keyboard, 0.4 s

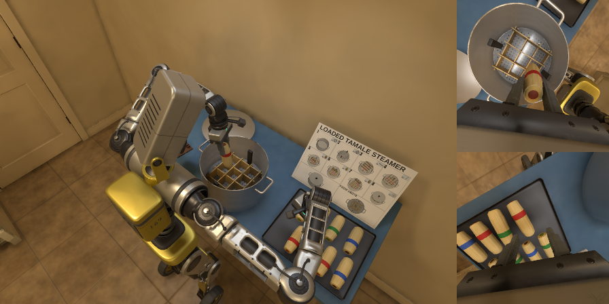R 257 958 447, -10 99 9, -57 -13 81, 55. L -28 814 690, 13 99 -11, -39 -6 -92, 36. Base. Camera 1109, -1 77 64, 100 2 0

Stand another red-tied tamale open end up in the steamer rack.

R> d10 f62 s12 k3 q12 l5 L> a34 f5 w12 i6 e17 j5 x4
